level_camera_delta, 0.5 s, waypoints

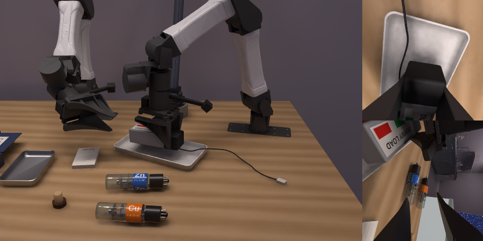R -192 382 829, 69 35 -64, 32 -93 -17, 44. L -28 449 844, -5 100 -1, -42 -3 -91, 49. Camera 1299, 0 42 91, 100 1 0

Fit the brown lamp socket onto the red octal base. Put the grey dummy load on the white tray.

R500500500500500500500 L502523493505500500490
